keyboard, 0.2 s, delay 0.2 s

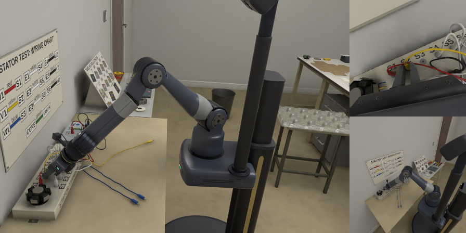R -432 732 995, -70 71 11, 15 -1 99, 15. Base. Camera 794, 3 42 91, 100 -7 0

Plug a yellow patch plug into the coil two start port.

> d1 r2 s1 z12
